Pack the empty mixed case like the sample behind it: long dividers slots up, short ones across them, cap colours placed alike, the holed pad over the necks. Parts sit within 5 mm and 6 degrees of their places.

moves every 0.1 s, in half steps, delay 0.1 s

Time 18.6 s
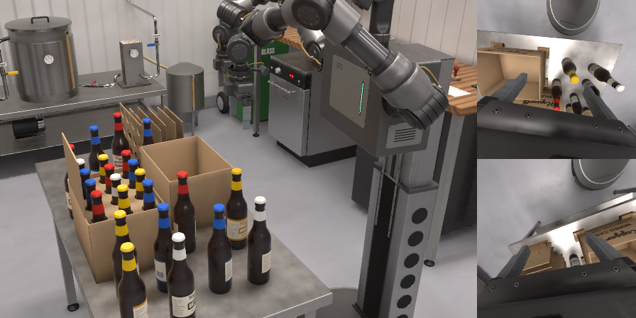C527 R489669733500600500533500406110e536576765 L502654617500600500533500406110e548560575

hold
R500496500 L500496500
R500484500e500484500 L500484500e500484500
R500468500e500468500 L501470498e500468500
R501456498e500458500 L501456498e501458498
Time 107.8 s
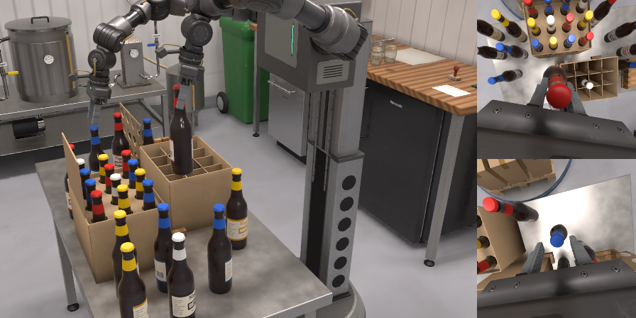C527 R374679677477597488454500589050e428586728 L459635607475597495489503599033e515547568

L493450599496518502500e477462577
L493472606494520501500e469474581
L491488607494522501500e464484587
L491494607493522503500e464488590
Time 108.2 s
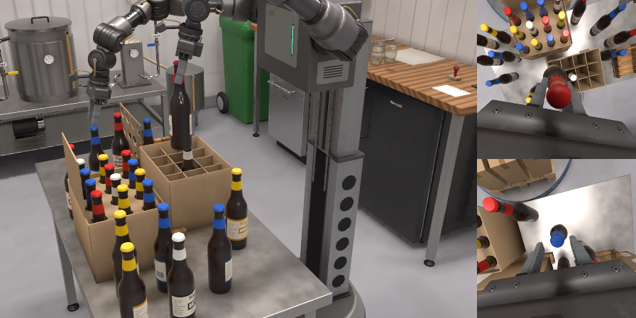C527 R374679677477597488454500589050e428586728 L457625627475597494503506600033e509539584

L491496607493520503500e469492594
L494494604496520502500e476494591
L496494598496518502500e481496588
L495492585496516502500e487496577
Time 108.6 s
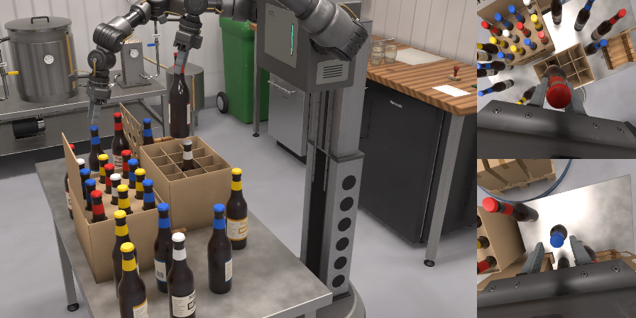C527 R374679677477597488454500589050e428586728 L454625650473596494518511598033e502538603

L496494566496514502500e492498566
L498494548496510502500e498498548
L498498533498508503500e499500536
L500512517499504502500e493508520
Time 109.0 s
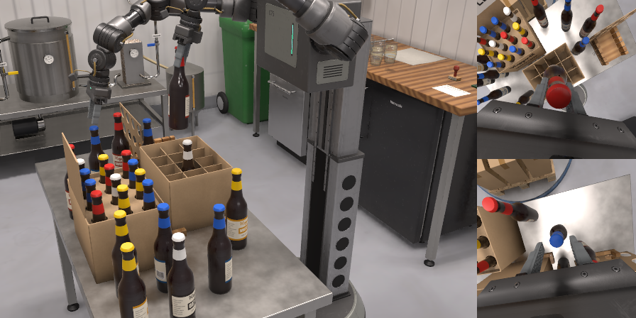C527 R374679677477597488454500589050e428586728 L453625665472596494528514595033e500538617

L503530507e486518509
L503560500e475536507
L501582498e470550508
L503572500e474544508
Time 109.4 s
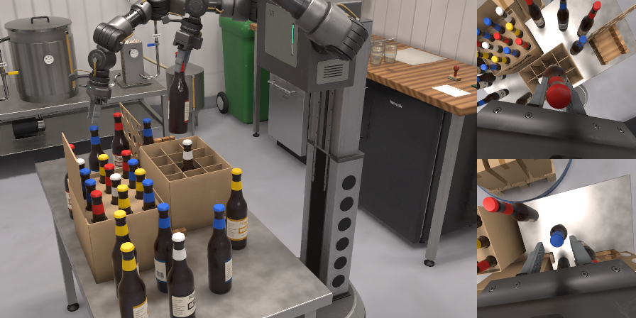C527 R374679677477597488454500589050e428586728 L453633668471596495530514594033e496543620

L503546500e485528504
L503520500e494514505
L504508501e496506505
Le499500504
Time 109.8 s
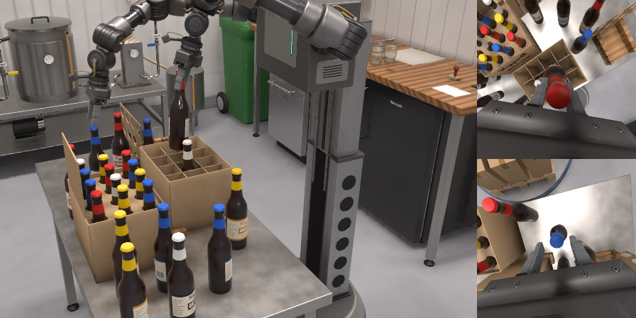C527 R374679677477597488454500589050e428586728 L452645668472596495530514594033e492550621

hold
hold
hold
L503494500
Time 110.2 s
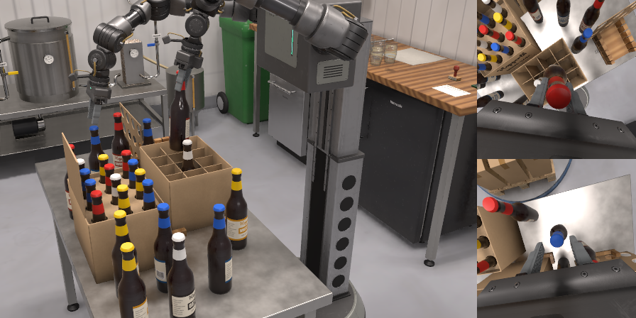C527 R374679677477597488454500589050e428586728 L453646668472596495530514594033e492551621

L503494500499500502500
L503504500
L503520500498500499500
L503528500
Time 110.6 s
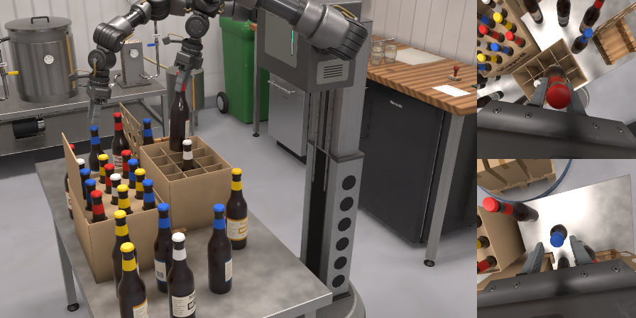C527 R374679677477597488454500589050e428586728 L453647668471596495530514594033e491551621

L500526500
L502516504
L506510509
L505506506500500500500
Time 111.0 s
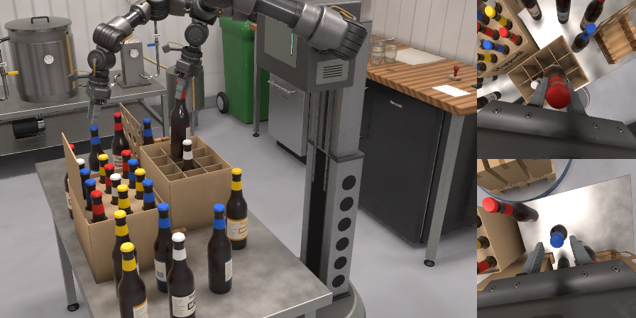C527 R374679677477597488454500589050e428586728 L453653668472596495530514594033e489556622

L504508501
L500516490506500499500
L496530478514500498500
L494544474515500496500
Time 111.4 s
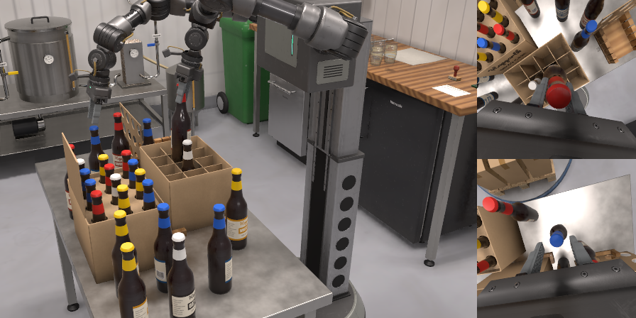C527 R374679677477597488454500589050e428586728 L453657668473596497530511595033e488559621

L495556476512500497500e489546460
L498564486e488550479
L501570496503500500500e487554491
L503552502e490542500
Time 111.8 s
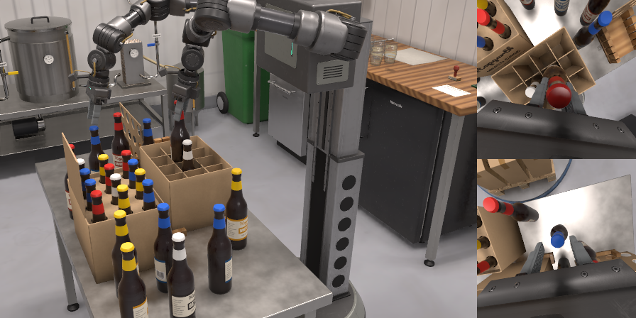C527 R374679677477597488454500589050e428586728 L451671663475597505530503595033e486569611

L503522500e496518502
Le500500500
hold
hold
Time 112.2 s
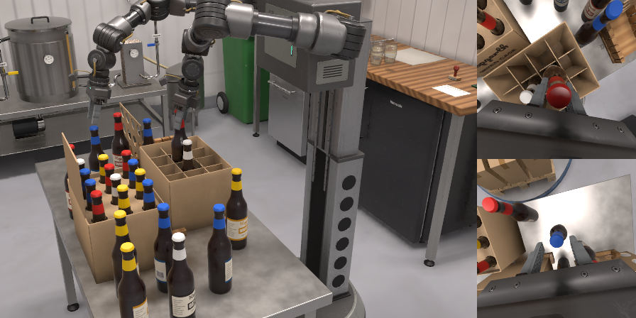C527 R374679677477597488454500589050e428586728 L451677663476597505530502595033e484575611

hold
hold
L503494502
hold
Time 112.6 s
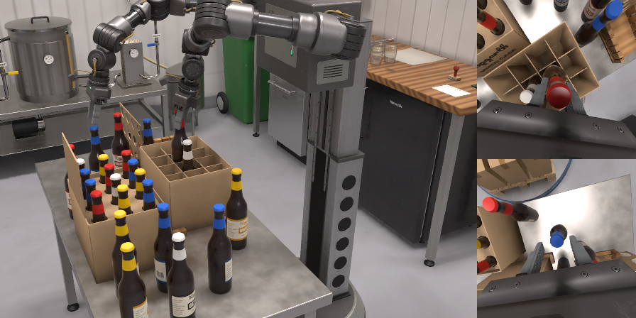C527 R374679677477597488454500589050e428586728 L451677663476597505530502595033e484575611

L503492500
hold
hold
L500534497503500500500
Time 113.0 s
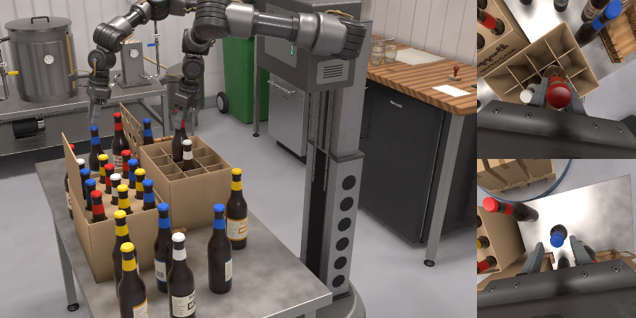C527 R374679677477597488454500589050e428586728 L452677663476597505530502595033e484575611

L500574493e491582481
L500586490503500500500e493592483
L498574489506500499500e497572480
Re500498500 L500548493e502556484
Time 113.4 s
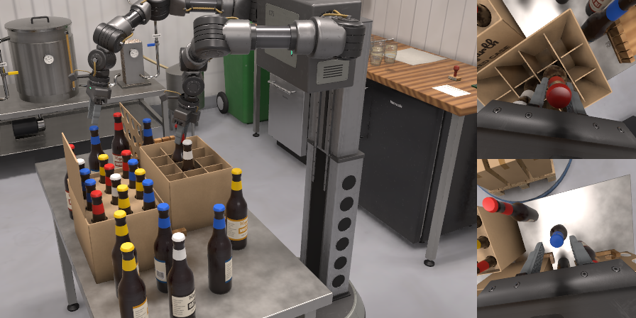C527 R374679677477597488454500589050e428586728 L451692662476597507530500595033e483588609

L504526498500500500517e503540490
Le501518498
hold
L502496501
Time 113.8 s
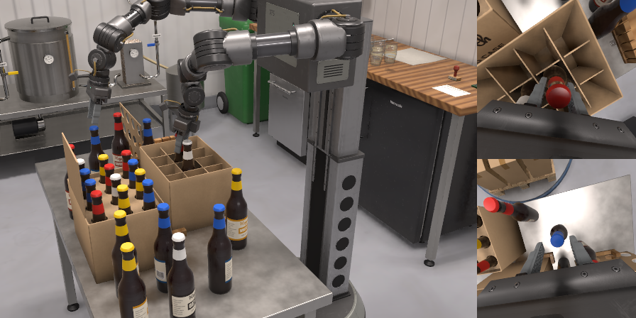C527 R374678677477597488454500589050e428585727 L451697661476597508530500595045e483597607

L500496500
L501480498
L501456498
L501426498
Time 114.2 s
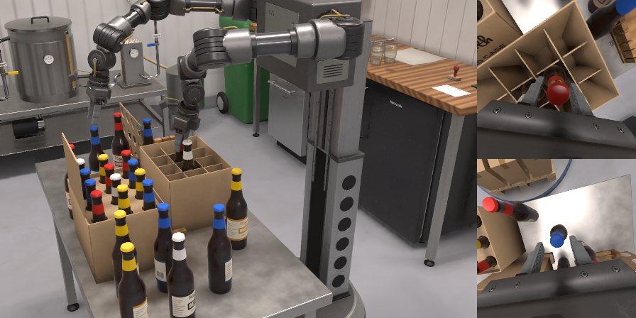C527 R374679677477597488454500589050e428585727 L451694661477597508530499595050e483596606

L506412495501498498500
L518426478499492494500
L532452456497486490500e512450469
L546478432496478485500
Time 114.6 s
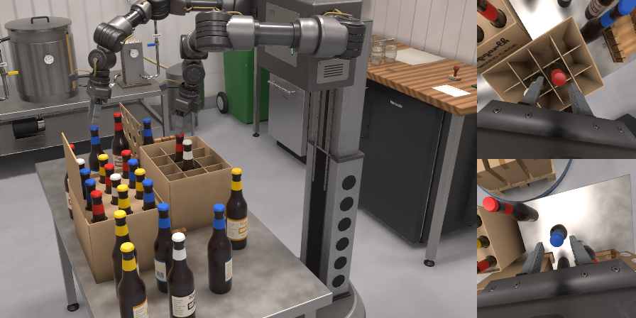C527 R374679677477597488454500589050e428585727 L454678658479597507526499596050e485584602

L561494416496472482500
L567500410497470480500
L568502409498470479500
L568502409499470477500
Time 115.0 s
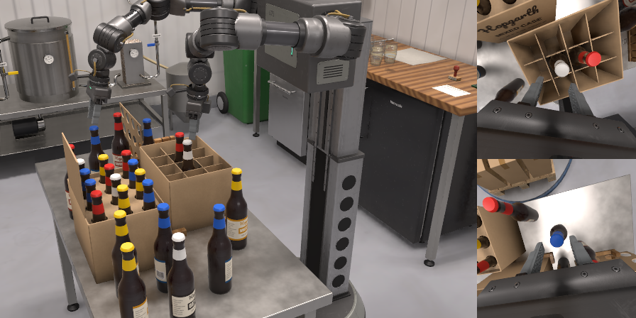C527 R374679677477597488454500589050e428585728 L467676640490600501506499600050e489579590

L567502410501470478500
L568500409501468478500e547496418
L569500412501468478500
L568500413502470480500
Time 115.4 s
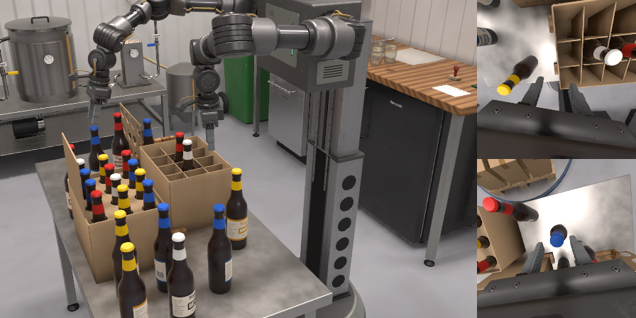C527 R374679677477597488454500589050e428585728 L481676621506600502483499598050e498580572

L568500413505470479500
L565498416507470480500
L557500425505474484500
L540506448504482488500e548502458
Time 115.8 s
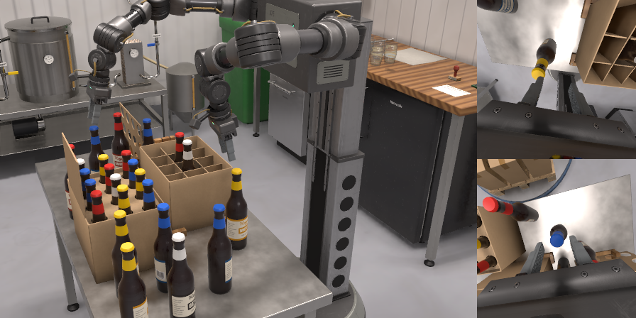C527 R374679677477597488454500589050e428585728 L495676603519598509461499592050e513581555

L524510470503490492500
L511508485501494496500
L505504494
L502502497
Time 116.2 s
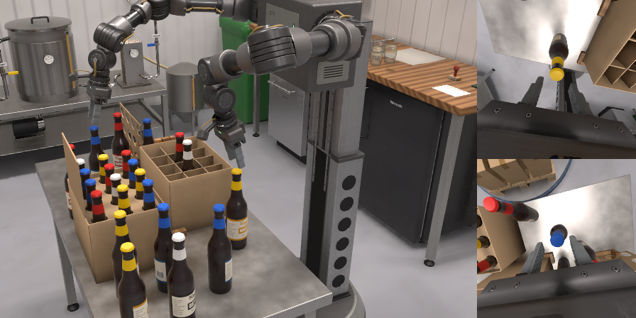C527 R374679677477597488454500589050e428585728 L500678597523597512454500589050e520582548

hold
hold
hold
hold
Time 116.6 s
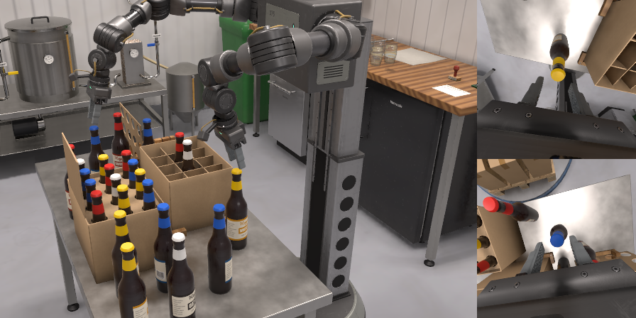C527 R374678677477597488454500589050e428585728 L501678596523597512454500589050e521582548

hold
L499500502
hold
hold
L500518500
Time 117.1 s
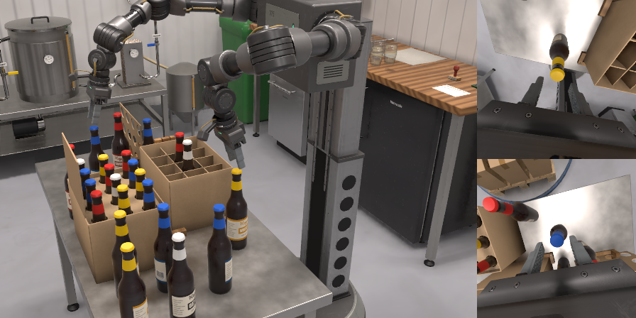C527 R374679677477597488454500589050e428585728 L500678597523597512454500589050e520582548

L500542500
L500568500
L498582499
L500574500
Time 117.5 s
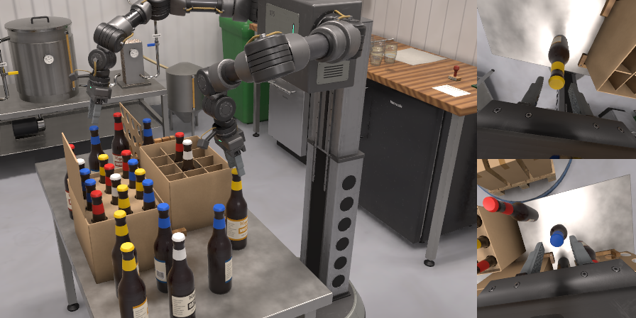C527 R374678677477597488454500589050e428585728 L500687597523597512454500589050e519588549

L500552500
L502526501
hold
hold
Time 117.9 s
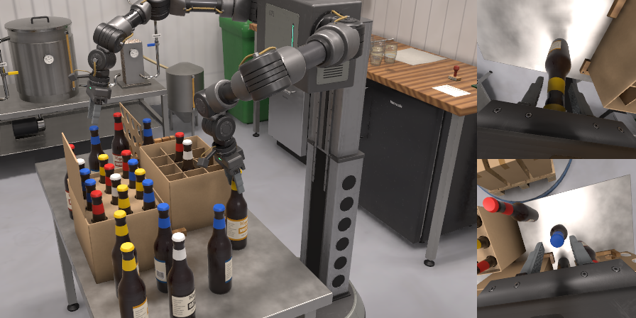C527 R374679677477597488454500589050e428585728 L500699596523596512454500589050e517598550

L500498500500500500460
L498500499500500500460
L498500499500500500460
L500500500500500500464
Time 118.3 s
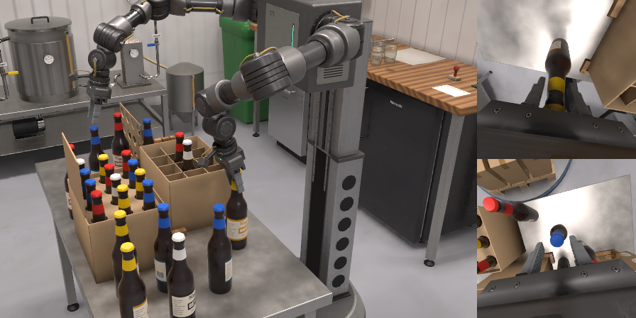C527 R374679677477597488454500589050e428585728 L500699596523597512454500589036e517597550

hold
hold
L500496500
L500478500
L500452500e502458497
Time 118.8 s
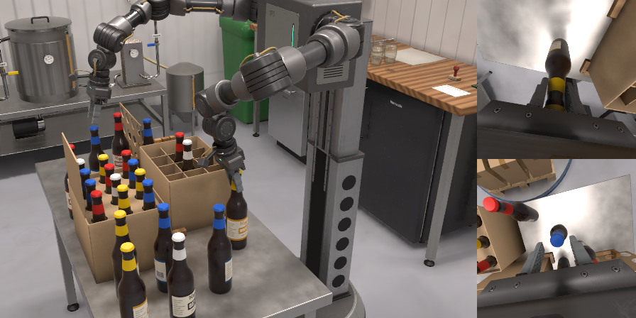C527 R374679677477597488454500589050e428585728 L500699596523597512454500589033e517598550

L500418503
L499392504
L497382508
L495386514
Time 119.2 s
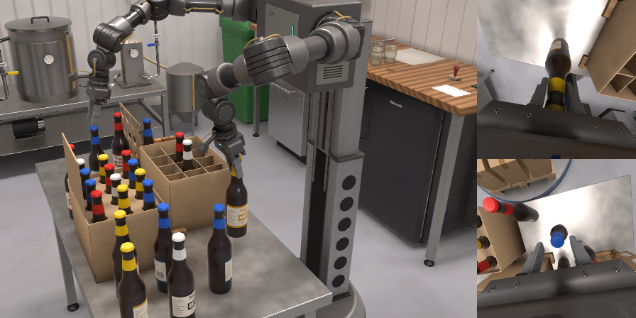C527 R374679677477597488454500589050e428585728 L500684596523597512454500589033e519586548

L491390526502500501500
L485394538e499428519
L478400551504500501500e492432529
L475406558e485438534
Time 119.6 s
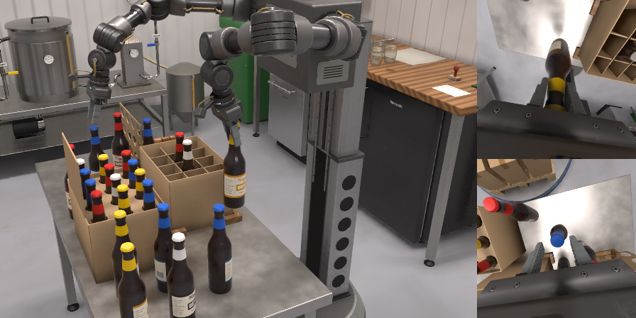C527 R374679677477597488454500589050e428585728 L498660601522597512454499589033e521570550

L472416569504500501500e480446542
L467426577505500504500e471454551
L464452587505500504500e460476552
L460474597506500502500e447490563
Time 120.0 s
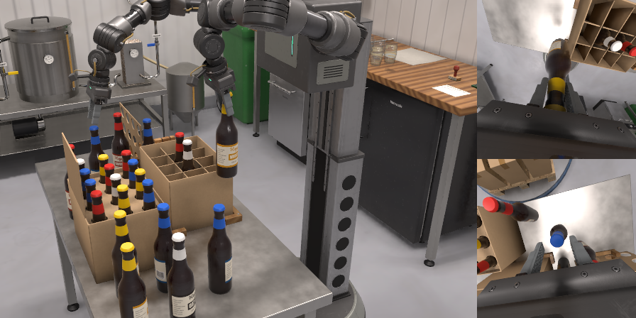C527 R374679677477597488454500589050e428585728 L492643615521597515454496589033e516559559

L459490598506500502500e445500566
L459494594505498504500e450502565
L465496583505500504500e458504558
L472496569e465504551
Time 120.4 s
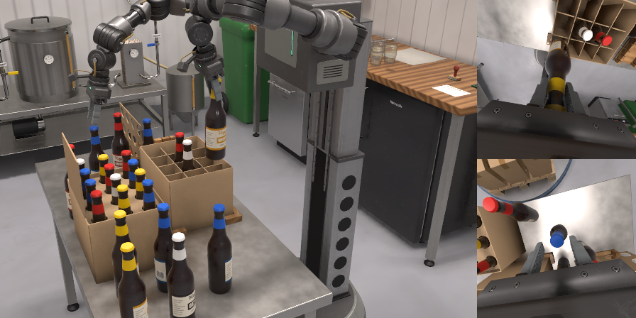C527 R374679677477597488454500589050e428585728 L483640636520596518454493588033e504558573

L481498550504500501500e476504540
L486502537e483506527
L492512519e488510513
L497518508e491514506
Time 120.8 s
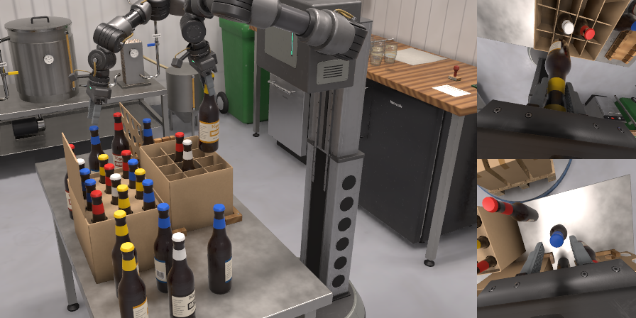C527 R374679677477597488454500589050e428585728 L478641648519596521454490588033e498560582

L500516503e496512499
L502508501502500501500e498506499
Le501500498
hold
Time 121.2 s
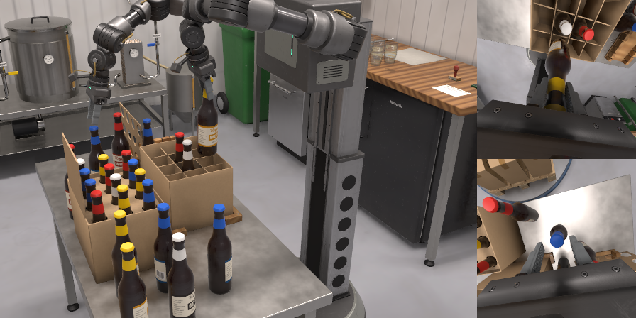C527 R374679677477597488454500589050e428585728 L477645649518596521454490588033e496562583

hold
L500494500
L500498500
L500512500
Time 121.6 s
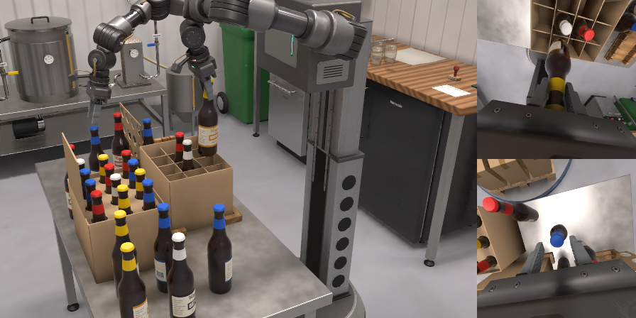C527 R374679677477597488454500589050e428585728 L477645649518596521454490588033e497562583

L503526502502500501500
L508528503
L512522504
L510514500
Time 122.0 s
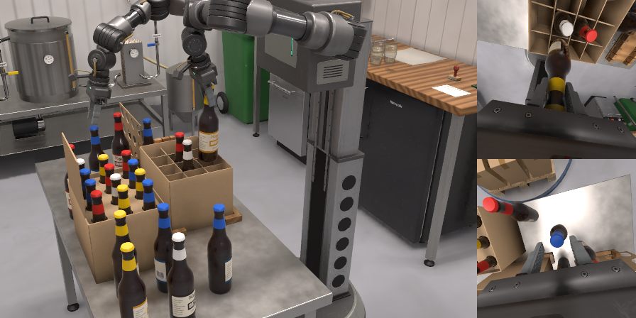C527 R374679677477597488454500589050e428585728 L478651650518596521454489588033e495566583

L508508496
L502508497
L499512502500500497500
L493522510495500494500
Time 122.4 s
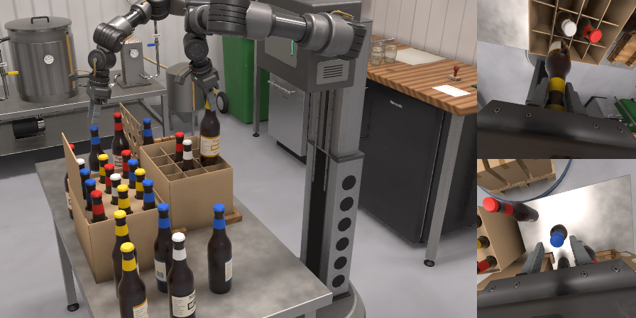C527 R374679677477597488454500589050e428585728 L479655649518596521454489588033e495569582

L488536516493500493500
L490552517492500494500
L493562513494500495500
L498570506
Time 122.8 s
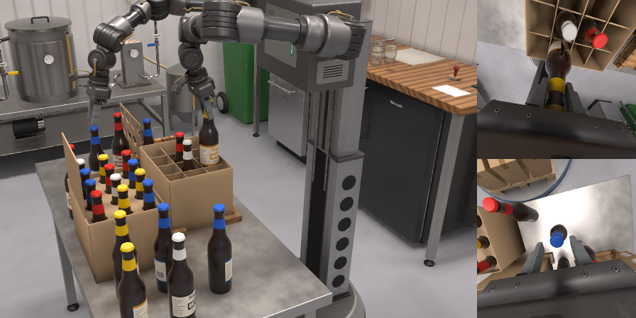C527 R374679677477597488454500589050e428585728 L477665652523596516454497589033e490574590

L499566502e489546519
L501538498e495522511
L501508498
hold
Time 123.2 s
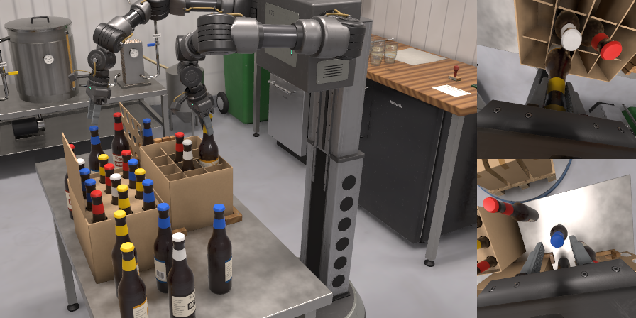C527 R374679677477597488454500589050e428585728 L476677653523596515454497589033e487583593

hold
hold
hold
L503494500
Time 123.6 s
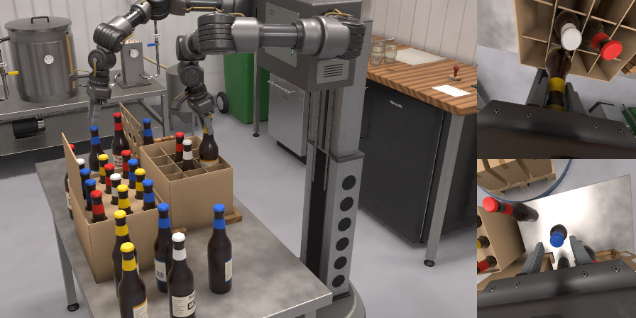C527 R374679677477597488454500589050e428585727 L476677653523596515454497589033e487583593

hold
hold
hold
L499534502498500499500
L499572504
